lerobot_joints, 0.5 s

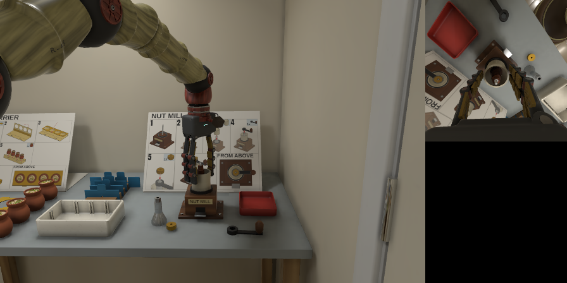R joints 3 35 19 59 0 67 -68, 766 -43 124, 0 0 -100, -90 43 0, 67. Torso joints 115. Camera -50 -372 444, 91 32 -25, 33 -94 -2
{"j1.pos": 3.4, "j2.pos": 34.8, "j3.pos": 19.1, "j4.pos": 58.8, "j5.pos": -0.1, "j6.pos": 66.8, "j7.pos": -67.8, "grip.pos": 50, "t1.pos": 115.4}

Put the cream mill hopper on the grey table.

{"j1.pos": 3.4, "j2.pos": 34.7, "j3.pos": 19.1, "j4.pos": 59.0, "j5.pos": -0.1, "j6.pos": 66.6, "j7.pos": -6.8, "grip.pos": 50, "t1.pos": 115.4}
